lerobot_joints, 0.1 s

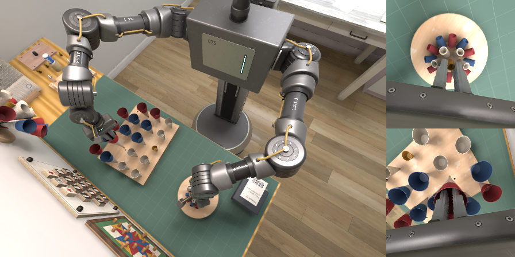R joints 115 30 -120 80 -71 24 -109, 621 -297 216, 7 7 -99, 93 -37 4, 10. L joints 94 13 -105 68 -71 6 105, 642 132 88, 11 -9 -99, -66 -75 -1, 14. Torso joints 714. Base. Camera 665 190 925, -32 -25 -91, -49 87 -7
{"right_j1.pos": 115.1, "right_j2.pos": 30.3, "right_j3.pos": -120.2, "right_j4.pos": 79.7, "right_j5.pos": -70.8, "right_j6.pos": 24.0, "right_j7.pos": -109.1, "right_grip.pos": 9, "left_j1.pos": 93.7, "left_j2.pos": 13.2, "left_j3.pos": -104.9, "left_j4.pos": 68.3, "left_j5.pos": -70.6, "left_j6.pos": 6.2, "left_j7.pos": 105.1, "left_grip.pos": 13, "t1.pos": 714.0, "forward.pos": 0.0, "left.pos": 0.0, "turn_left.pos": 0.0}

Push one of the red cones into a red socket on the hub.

{"right_j1.pos": 115.7, "right_j2.pos": 35.3, "right_j3.pos": -113.0, "right_j4.pos": 88.7, "right_j5.pos": -70.5, "right_j6.pos": 19.8, "right_j7.pos": -90.2, "right_grip.pos": 11, "left_j1.pos": 93.1, "left_j2.pos": 10.2, "left_j3.pos": -104.6, "left_j4.pos": 61.3, "left_j5.pos": -71.4, "left_j6.pos": 6.6, "left_j7.pos": 108.9, "left_grip.pos": 9, "t1.pos": 714.0, "forward.pos": 0.0, "left.pos": 0.0, "turn_left.pos": 0.0}
